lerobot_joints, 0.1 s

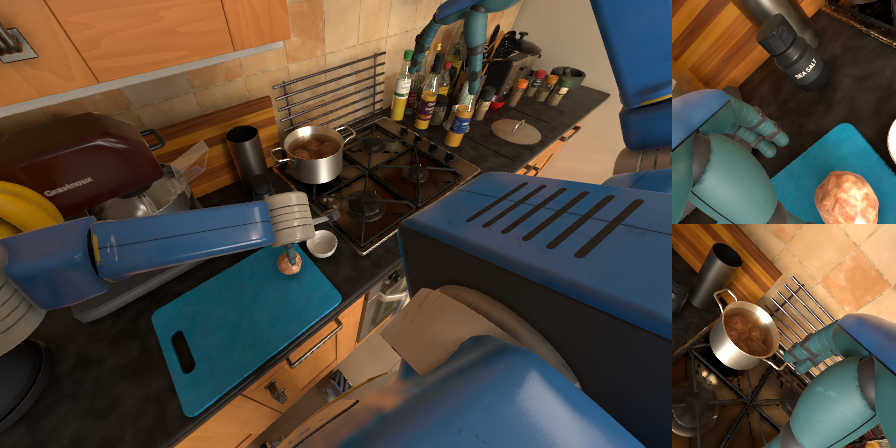R joints -28 82 72 112 96 -98 10, 348 -505 409, 0 0 -100, 100 0 0, 96, tips 15 -12 123, 21 106 124, 4 106 125. L joints 88 8 -87 97 48 -89 110, 449 -182 101, 0 0 -100, -100 1 0, 82, tips 15 1 125, 21 -96 125, 4 -95 125. Torso joints 720. Base. Camera 110 -55 590, 48 -42 -77, -66 -75 0
{"right_j1.pos": -27.9, "right_j2.pos": 81.9, "right_j3.pos": 72.4, "right_j4.pos": 112.1, "right_j5.pos": 96.1, "right_j6.pos": -97.9, "right_j7.pos": 10.2, "right_grip.pos": 100, "right_thumb_x.pos": 15.0, "right_thumb_y.pos": -12.0, "right_thumb_z.pos": 123.1, "right_index_x.pos": 21.2, "right_index_y.pos": 105.6, "right_index_z.pos": 124.3, "right_middle_x.pos": 4.0, "right_middle_y.pos": 106.3, "right_middle_z.pos": 125.3, "left_j1.pos": 88.2, "left_j2.pos": 7.9, "left_j3.pos": -86.8, "left_j4.pos": 96.6, "left_j5.pos": 48.5, "left_j6.pos": -89.1, "left_j7.pos": 110.3, "left_grip.pos": 85, "left_thumb_x.pos": 15.2, "left_thumb_y.pos": 1.3, "left_thumb_z.pos": 124.8, "left_index_x.pos": 21.1, "left_index_y.pos": -95.5, "left_index_z.pos": 125.5, "left_middle_x.pos": 4.2, "left_middle_y.pos": -95.0, "left_middle_z.pos": 125.0, "t1.pos": 719.6, "forward.pos": 0.0, "left.pos": 0.0, "turn_left.pos": 0.0}

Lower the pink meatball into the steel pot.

{"right_j1.pos": -27.9, "right_j2.pos": 82.1, "right_j3.pos": 72.5, "right_j4.pos": 112.1, "right_j5.pos": 96.1, "right_j6.pos": -98.0, "right_j7.pos": 10.4, "right_grip.pos": 100, "right_thumb_x.pos": 15.0, "right_thumb_y.pos": -12.0, "right_thumb_z.pos": 123.1, "right_index_x.pos": 21.2, "right_index_y.pos": 105.6, "right_index_z.pos": 124.3, "right_middle_x.pos": 4.0, "right_middle_y.pos": 106.3, "right_middle_z.pos": 125.3, "left_j1.pos": 86.7, "left_j2.pos": 5.1, "left_j3.pos": -88.3, "left_j4.pos": 93.9, "left_j5.pos": 46.6, "left_j6.pos": -88.2, "left_j7.pos": 111.1, "left_grip.pos": 85, "left_thumb_x.pos": 15.3, "left_thumb_y.pos": 1.6, "left_thumb_z.pos": 124.8, "left_index_x.pos": 21.0, "left_index_y.pos": -95.7, "left_index_z.pos": 125.4, "left_middle_x.pos": 4.2, "left_middle_y.pos": -94.6, "left_middle_z.pos": 125.4, "t1.pos": 719.6, "forward.pos": 0.0, "left.pos": 0.0, "turn_left.pos": 0.0}
